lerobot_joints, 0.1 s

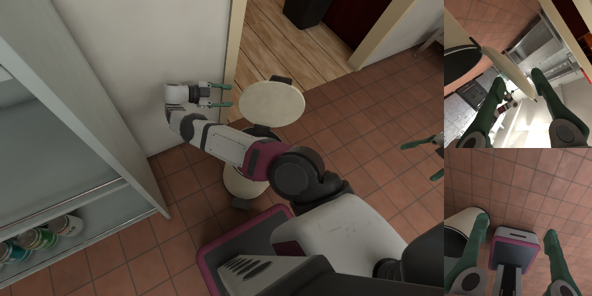R joints 90 -8 26 -164 108 -148, 521 84 569, 0 0 -100, 0 -100 0, 100. L joints -42 61 38 7 92 23, 146 614 480, 93 -29 -21, 36 83 42, 48. Torso joints 288. Camera -173 164 1134, 26 36 -90, 88 -47 7
{"right_j1.pos": 90.0, "right_j2.pos": -8.4, "right_j3.pos": 25.8, "right_j4.pos": -163.8, "right_j5.pos": 107.6, "right_j6.pos": -148.4, "right_grip.pos": 100, "left_j1.pos": -41.9, "left_j2.pos": 60.9, "left_j3.pos": 37.6, "left_j4.pos": 7.2, "left_j5.pos": 91.6, "left_j6.pos": 23.4, "left_grip.pos": 48, "t1.pos": 287.9}

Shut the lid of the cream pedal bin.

{"right_j1.pos": 89.9, "right_j2.pos": -8.4, "right_j3.pos": 26.0, "right_j4.pos": -163.8, "right_j5.pos": 107.6, "right_j6.pos": -148.3, "right_grip.pos": 100, "left_j1.pos": -44.5, "left_j2.pos": 61.3, "left_j3.pos": 43.3, "left_j4.pos": 8.9, "left_j5.pos": 87.9, "left_j6.pos": 22.0, "left_grip.pos": 48, "t1.pos": 288.0}
